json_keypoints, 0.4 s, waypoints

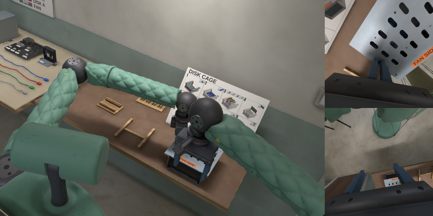R 361 -214 342, 0 0 -100, -4 100 0, 80. L 691 -16 91, 0 1 -100, -87 -50 -1, 8. Base. Camera -243 -410 1034, 70 37 -61, 55 -82 13
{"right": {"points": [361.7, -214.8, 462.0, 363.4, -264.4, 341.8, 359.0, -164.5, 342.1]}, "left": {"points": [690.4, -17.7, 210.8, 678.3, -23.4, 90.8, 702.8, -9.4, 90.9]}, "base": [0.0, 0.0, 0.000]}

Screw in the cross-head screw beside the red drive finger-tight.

{"right": {"points": [360.9, -214.7, 462.0, 364.0, -264.2, 341.9, 358.7, -164.4, 342.2]}, "left": {"points": [690.6, -16.4, 209.7, 672.9, -25.4, 89.8, 707.3, -7.4, 89.7]}, "base": [0.0, 0.0, -0.001]}
